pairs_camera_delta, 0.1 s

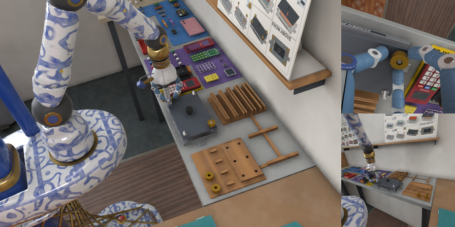R -5 -54 1226, 17 73 67, -7 -67 74, 32, tips 0 -24 147, 21 12 146, -21 12 146. Base. Camera 1695, -17 -72 -68

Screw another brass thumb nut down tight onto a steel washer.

position x=-1 y=+1 z=+0 rotation rx=-5.0 ry=-21.2 rz=-20.0 grip=+1 thumb thumb_x=+0 thumb_y=+0 thumb_z=+0 index index_x=+0 index_y=+0 index_z=+0 middle middle_x=+0 middle_y=+0 middle_z=+0
